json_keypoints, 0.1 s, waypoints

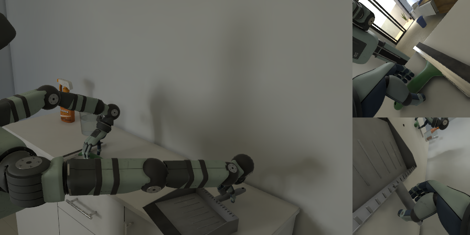R 658 -413 45, 29 -10 -95, 31 95 0, 41, tips 13 12 104, 18 66 105, 3 67 105, -10 67 102. L 539 191 17, 0 0 -100, 100 2 0, 48, tips 12 -9 104, 18 -69 105, 3 -70 105, -10 -70 102. Camera -278 -961 712, 71 61 -34, 66 -75 5
{"right": {"points": [623.3, -401.1, 159.2, 648.5, -442.2, 45.1, 667.6, -383.8, 44.8], "thumb": [12.5, 12.4, 104.4], "index": [17.6, 66.3, 104.9], "middle": [3.4, 66.6, 105.0], "ring": [-10.4, 67.2, 102.3]}, "left": {"points": [539.0, 191.0, 137.2, 572.6, 191.6, 17.1, 504.7, 190.1, 17.3], "thumb": [12.3, -8.8, 104.2], "index": [17.6, -69.0, 105.2], "middle": [3.4, -69.8, 105.3], "ring": [-10.4, -70.1, 102.2]}}

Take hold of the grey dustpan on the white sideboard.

{"right": {"points": [623.4, -400.8, 159.1, 648.3, -442.6, 45.1, 668.0, -383.9, 44.8], "thumb": [13.0, 11.7, 104.4], "index": [17.6, 65.7, 105.4], "middle": [3.4, 66.8, 105.0], "ring": [-10.4, 67.5, 102.3]}, "left": {"points": [538.5, 190.6, 129.5, 572.7, 191.6, 9.5, 504.6, 189.1, 9.4], "thumb": [12.9, -9.0, 103.9], "index": [17.6, -68.5, 105.3], "middle": [3.5, -70.0, 105.3], "ring": [-10.4, -69.9, 102.1]}}
